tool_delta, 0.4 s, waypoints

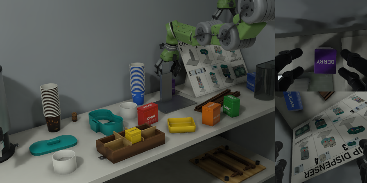R 447 395 1990, 0 100 0, -99 0 -13, 126, tips 18 -74 147, 18 74 147, -18 74 147, -18 -74 147. L 127 607 1859, -13 96 24, 88 0 48, 64, tips 19 40 146, 18 -40 146, -18 -40 146, -18 40 146. Base. Camera 718, -1 35 94, 100 4 0

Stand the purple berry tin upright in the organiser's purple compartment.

R500500500 L489509524500500500501t500500500i500499500m500499500r500500500 B500500500
